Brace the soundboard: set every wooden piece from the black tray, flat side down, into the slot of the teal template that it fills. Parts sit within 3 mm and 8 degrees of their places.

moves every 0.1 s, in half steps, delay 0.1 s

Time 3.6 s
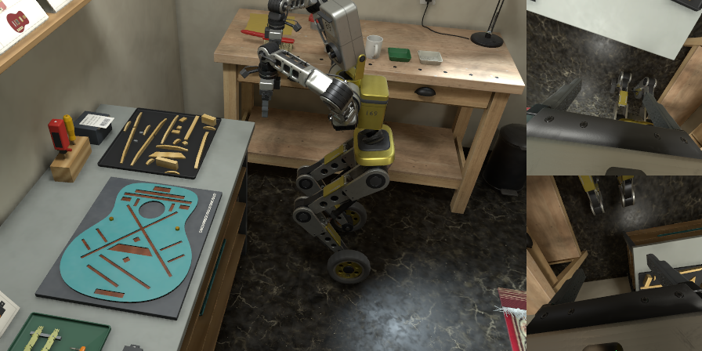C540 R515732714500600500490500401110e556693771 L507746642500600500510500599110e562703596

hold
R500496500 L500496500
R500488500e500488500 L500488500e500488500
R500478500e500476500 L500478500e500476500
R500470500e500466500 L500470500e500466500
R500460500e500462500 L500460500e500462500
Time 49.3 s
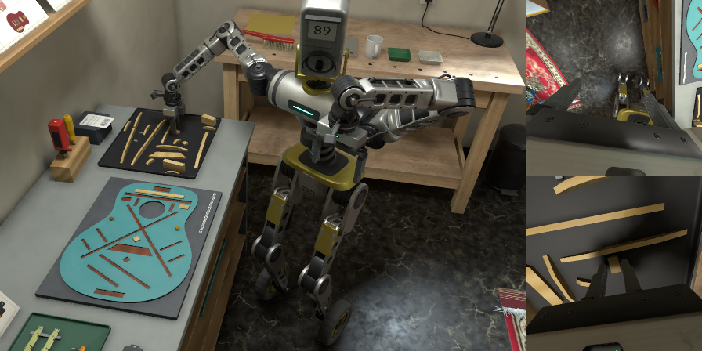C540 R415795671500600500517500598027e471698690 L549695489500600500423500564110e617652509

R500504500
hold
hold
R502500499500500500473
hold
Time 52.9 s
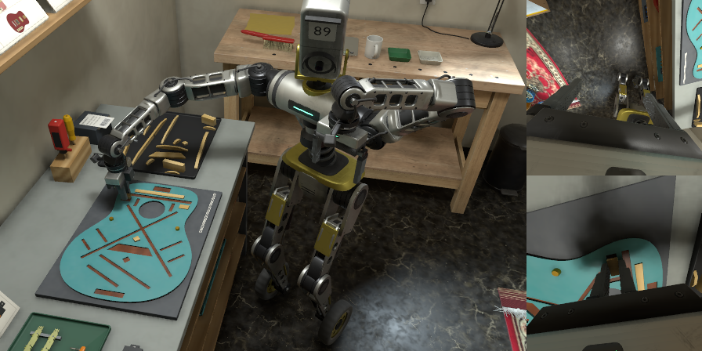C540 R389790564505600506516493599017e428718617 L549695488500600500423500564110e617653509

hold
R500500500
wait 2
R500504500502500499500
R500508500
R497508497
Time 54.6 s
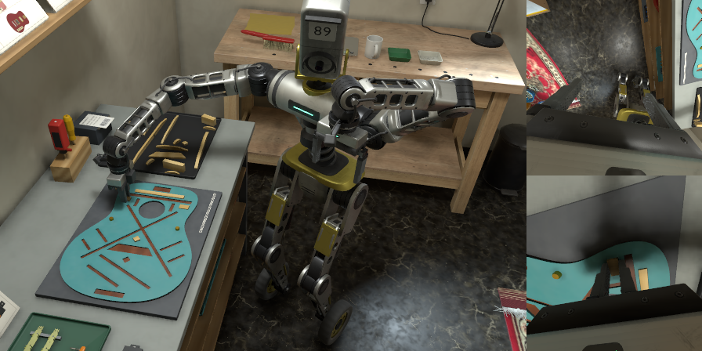C540 R388792564500600500517500599017e428719621 L549695489500600500423500564110e617653509

R500502500500500500507
R500502500
hold
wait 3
R500492500
R501480504500498500500
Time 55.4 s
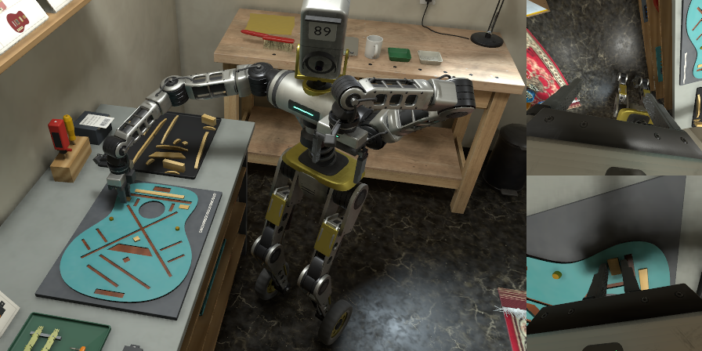C540 R388792564500600500517500599024e428718621 L549695489500600500423500564110e617653509

R508466525500488500500
R517460554500476500495
R524466579500470500500
R529476592500466500500
R534488598499466498500
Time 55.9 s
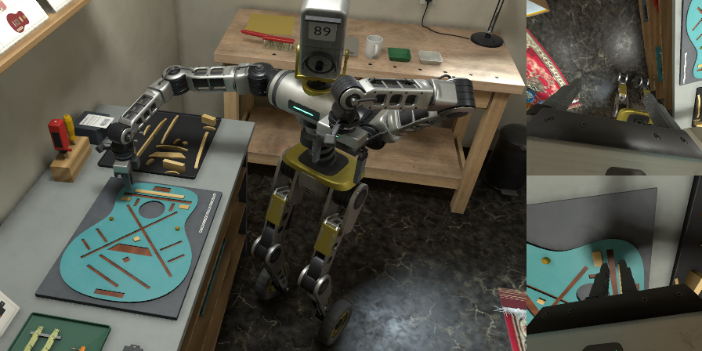C540 R393784577499600500498500600019e430713641 L549695489500600500423500564110e617653509

R535498600499466498500
R534500603502466499500
R534500603502466499500
R534500603499464498500
R534502603499464498500
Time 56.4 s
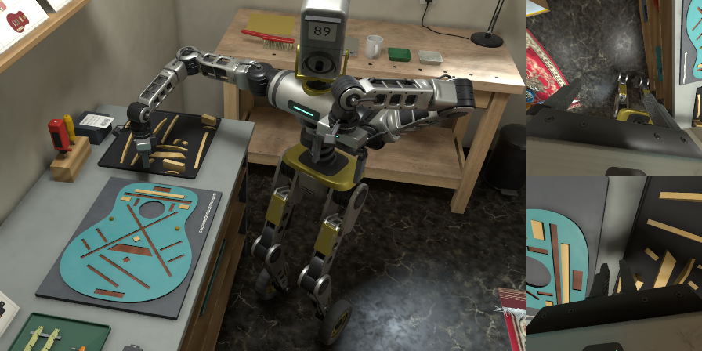C540 R402783605499600500465500594019e441707666 L549695489500600500423500564110e617653509

R534500603502466499500
R534500603502466499500
R536500602499466498500e569476561
R535502600499466498500
R532506597500466500500
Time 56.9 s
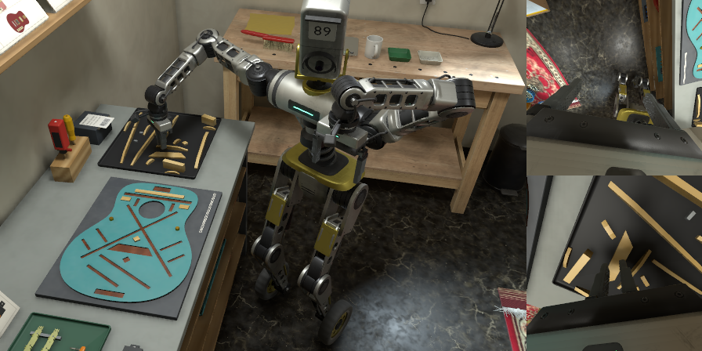C540 R412783634500600500436500577019e459700684 L549695489500600500423500564110e617652509

R529512592502468499500
R525518574500470500500
R517520555500476500500
R510512531500486500500
R504504509
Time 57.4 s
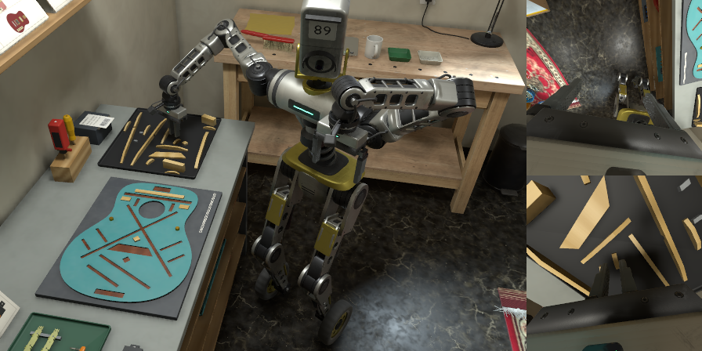C540 R418787654500600500418500558019e470695689 L549695489500600500423500564110e617652509

hold
hold
R499520498502498499500e493510498
R502538499502496499500
R502536499
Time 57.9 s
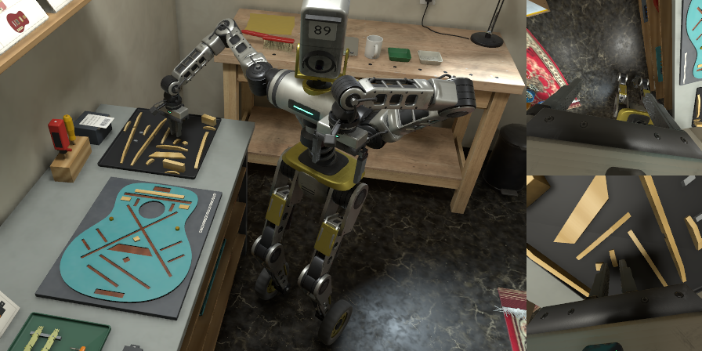C540 R419790654500600500417500556019e468697689 L549695489500600500423500564110e617652509

R502524499
R500516500
R498510501
hold
hold
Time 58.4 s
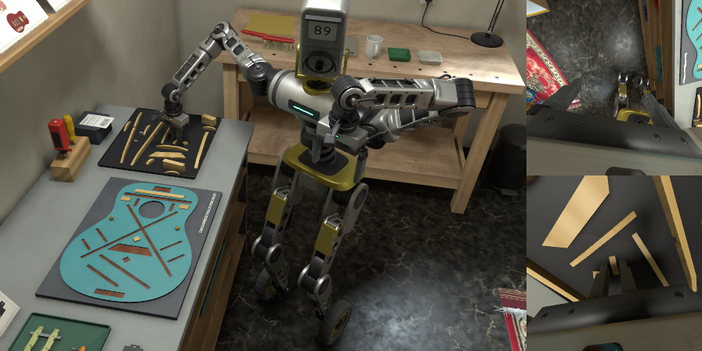C540 R419795654500600500417500555019e466697688 L549695489500600500423500564110e617652509

R502500499500500500481
hold
hold
hold
hold
hold
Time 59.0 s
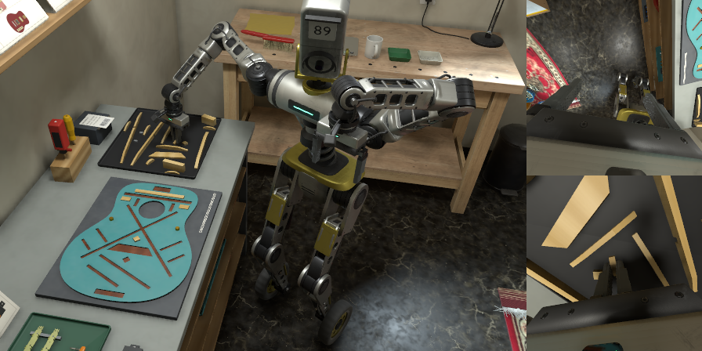C540 R419795654500600500417500555009e466697688 L549695489500600500423500564110e617652509

R500482500
R500462496
R502450473500496500500
R506450448500492500500
R506460427500490500500
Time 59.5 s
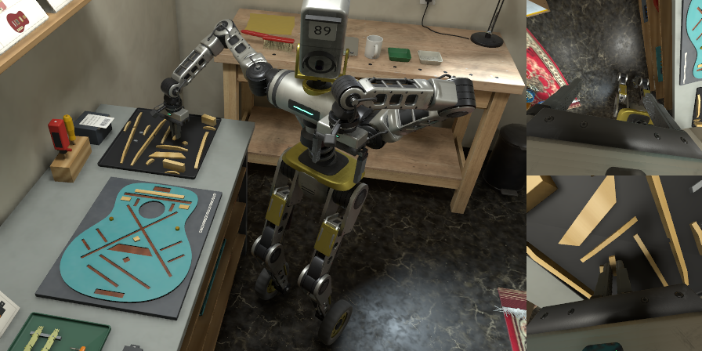C540 R420786649500600501415499553009e468695688 L549695489500600500423500564110e617652509

R508474411499488498500e466516483
R509486402499488498500e454524477
R508496400500488500500
R510500399500488500500
R510500399498488501500
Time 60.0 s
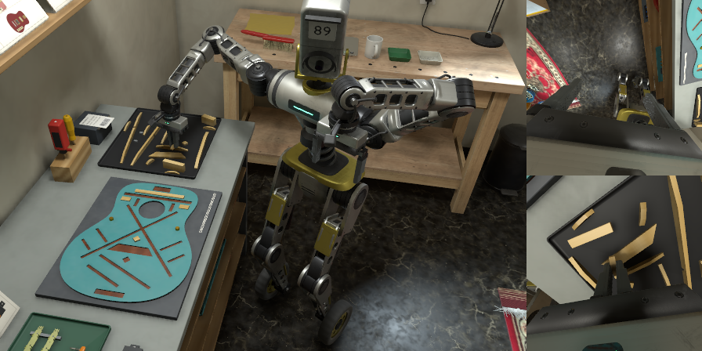C540 R422782622500600501410500543009e455701680 L549695489500600500423500564110e617652509

R510500399498488501500
R511500401500490500500
R511500401500490500500
R508500400500488500500
R508500400498488501500
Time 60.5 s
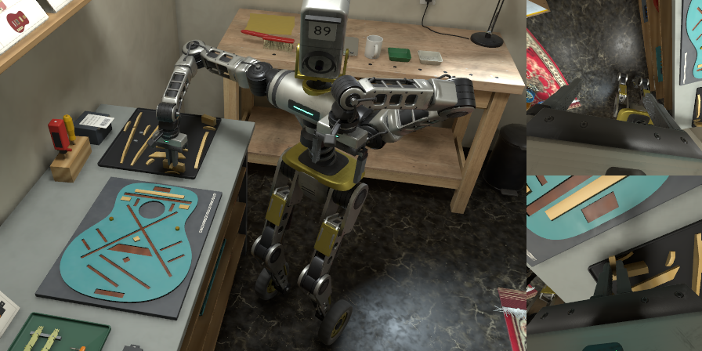C540 R425782594500600501406500533009e439708662 L549695489500600500423500564110e617652509

R510500399498488501500
R510500399500488500500e462520408
R511502401500488500500e468514407
R510510406497488497500
R511520412495490493500
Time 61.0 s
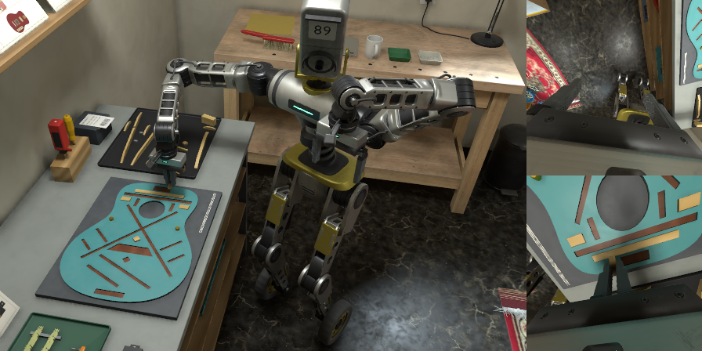C540 R427783567501600500402501522009e429714638 L549695489500600500423500564110e617652509

R510530427494490491500
R509536445495492493500
R504530471
R501518491499498498500
R500508500
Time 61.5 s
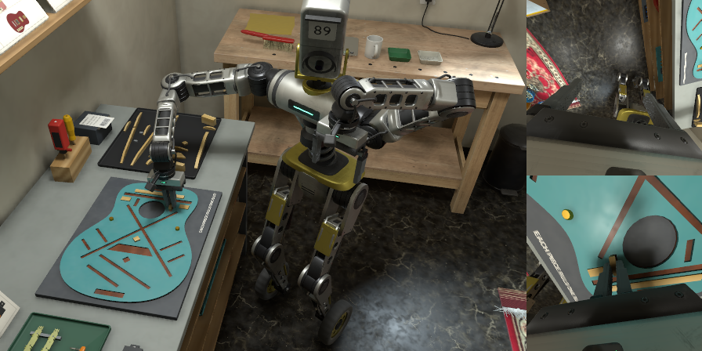C540 R429790555507600498402507516009e428719626 L549695489500600500423500564110e617652509

hold
hold
hold
R498504501
R498508501
R500506504
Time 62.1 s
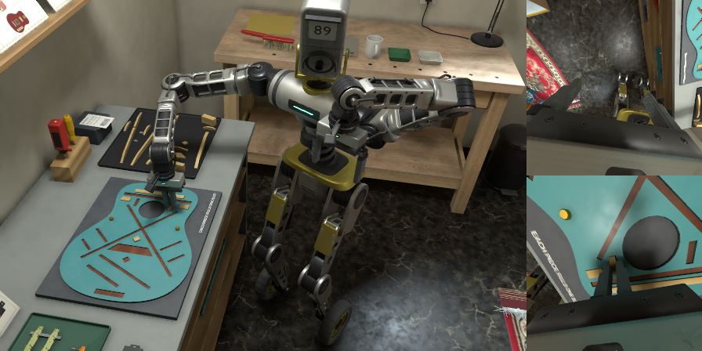C540 R429791555507600497402507516009e428719626 L549695489500600500423500564110e617652509

R498502507
R496502506
R496502501503500501500
R498504501506500509500
R500506500506500515500
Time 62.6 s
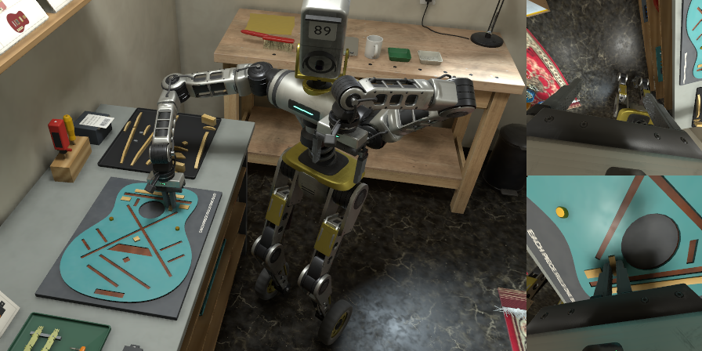C540 R429792555504600499401505516009e428719626 L549695489500600500423500564110e617652509

hold
R499502498
hold
hold
R500500500500500500510
R500500500500500500507
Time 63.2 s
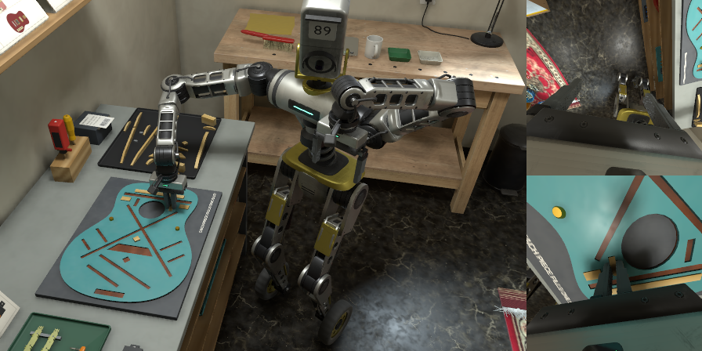C540 R429792555500600501401500516009e428720625 L549695489500600500423500564110e617652509

hold
hold
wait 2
R500488500
R500474504498502501500
R504466526498512501500
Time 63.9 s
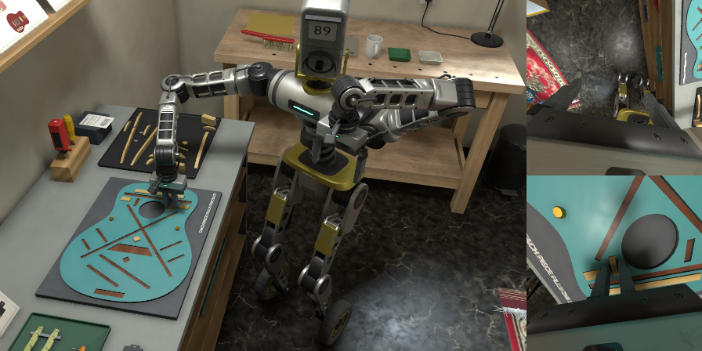C540 R429791555500600500401500516016e428719626 L549695489500600500423500564110e617652509

R508464553500524500504
R509470578500532500500
R512480592500536500500
R513492600502538499500
R514498602502538499493
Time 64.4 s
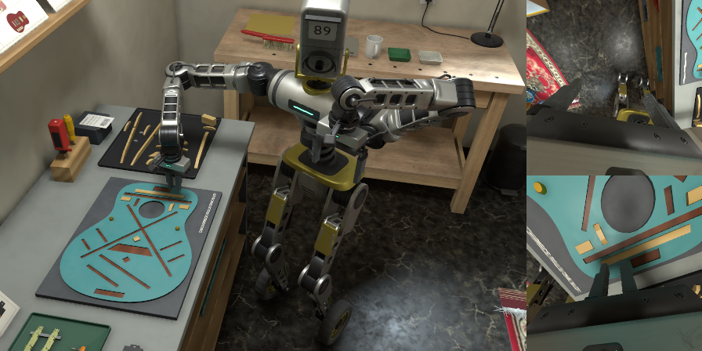C540 R431783574500600499409500542020e432713648 L549695489500600500423500564110e617652509

R513500604502536499500
R513500604500536500500
R509500604499536498500
R501500603501536497500
R493502604502536499500e566468571
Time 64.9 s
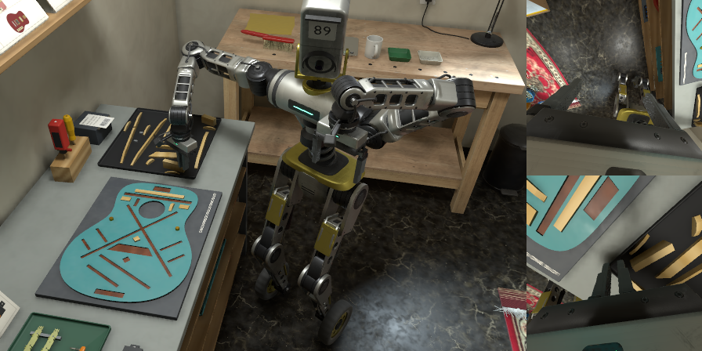C540 R434783603500600500429500571013e447704673 L549695489500600500423500564110e617652509

R489500603500536500500e576470567
R495500603500536500500e580468561
R502500604502536499500
R510500601500536500500
R519500602500536500500
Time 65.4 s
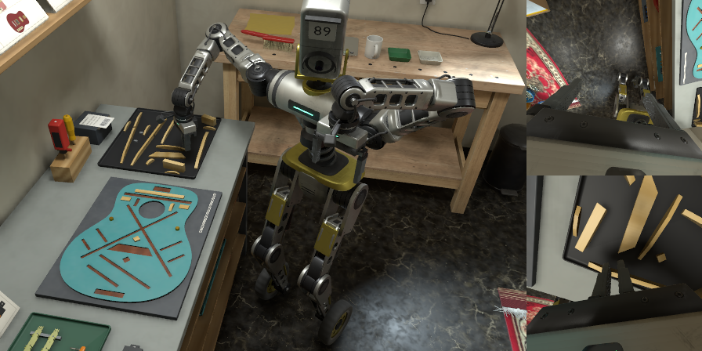C540 R433783632500600500458500591013e469694688 L549695489500600500423500564110e617653509

R529500600502536499500e587470530
R534500598502536499500e589476525
R533500596500536500500e586476516
R532500597500536500500e578478508
R525506596500536500500e556472500
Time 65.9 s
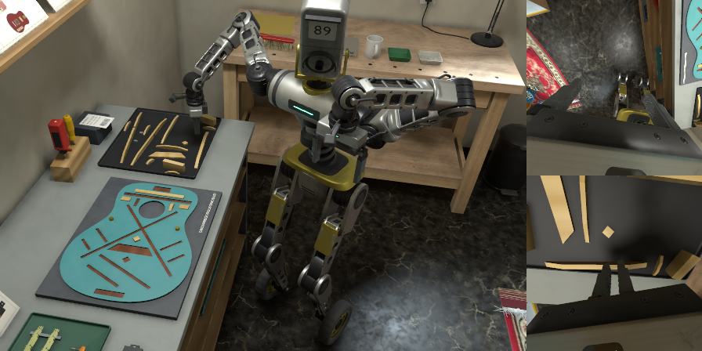C540 R442783659500600500492500600013e493687694 L549695489500600500423500564110e617653509

R514512591500534500500e520460490
R508518576502530499500e490460487
R507520555502526499500e480470488
R503512531502516499500e484484493
Re495494498
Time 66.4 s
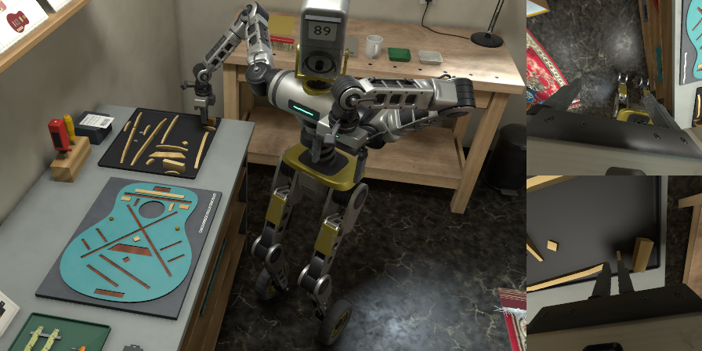C540 R445787680500600500521500598013e493679692 L549695489500600500423500564110e617652509

hold
hold
hold
R502520499500498500500e477500496
R502538499498496501500e458500493
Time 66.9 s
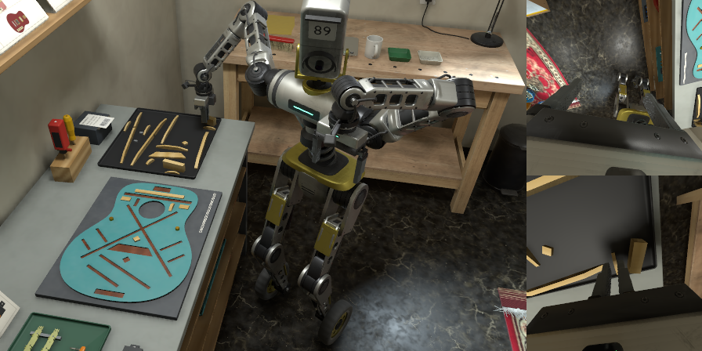C540 R445787680500600500521500598013e491679691 L549695489500600500423500564110e617652509

R502536499
R500524500
R500514500
R500510500
hold
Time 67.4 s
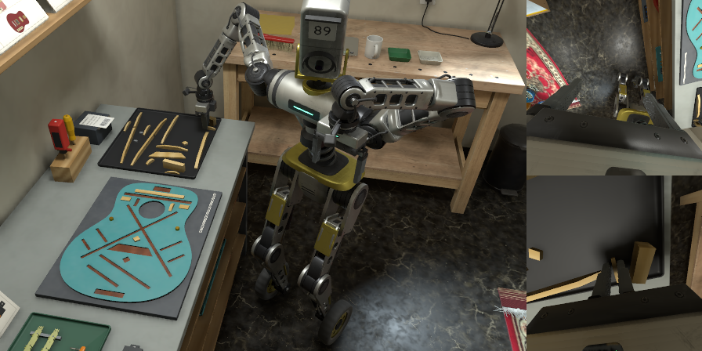C540 R446795680500600499520501598013e485681691 L549695489500600500423500564110e617652509

hold
R500498500500500500487
hold
R500500500
hold
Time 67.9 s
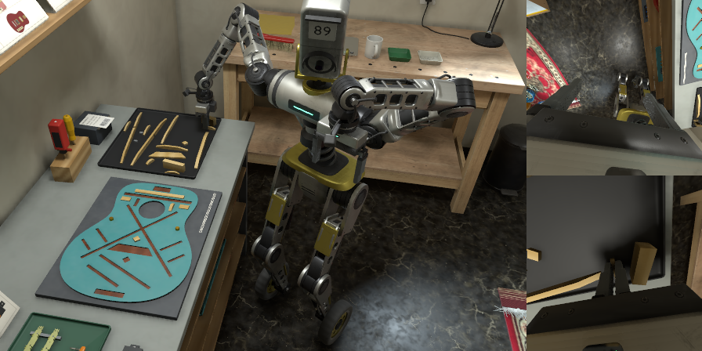C540 R446795680500600499520501598006e485681691 L549695489500600500423500564110e617652509

hold
hold
R500482500
R500464500
R500458500
R500460496
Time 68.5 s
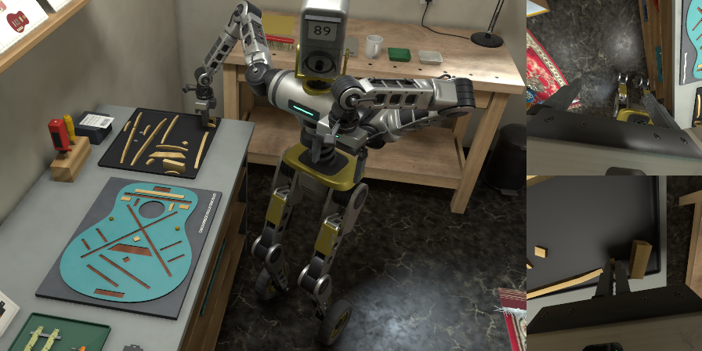C540 R446789680500600500520500598006e489677690 L549695489500600500423500564110e617652509

R498464473500496500500e515480494
R498472445500492500500e499482492
R497480422500490500500e479486489
R493488406500488500500e464494490
R475494404500488500500e445512491
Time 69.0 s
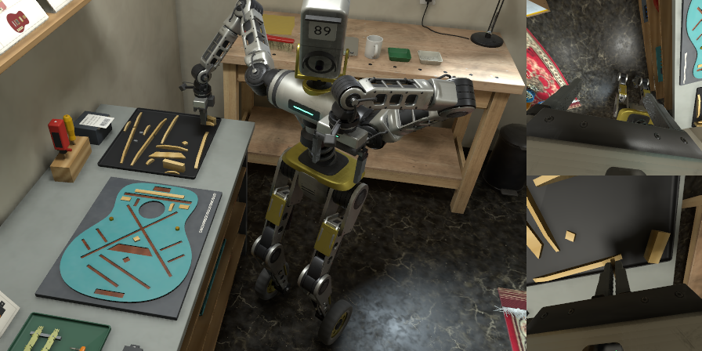C540 R445782664500600500512500599006e486673688 L549695489500600500423500564110e617652509

R459500406500488500500e432526492
R456502405500488500500e427536490
R462500403500488500500e428542487
R471500400498488501500
R477500397498488501500
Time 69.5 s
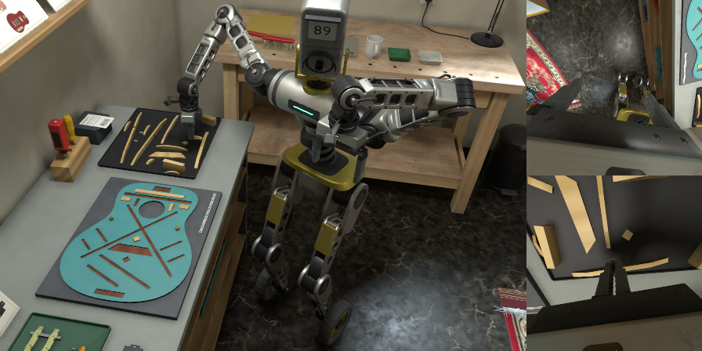C540 R434782637500600500501500600006e466683684 L549695489500600500423500564110e617652509

R488500397500488500500
R496500396500488500500
R506500395500488500500
R513500396500488500500
R523500399498488501500
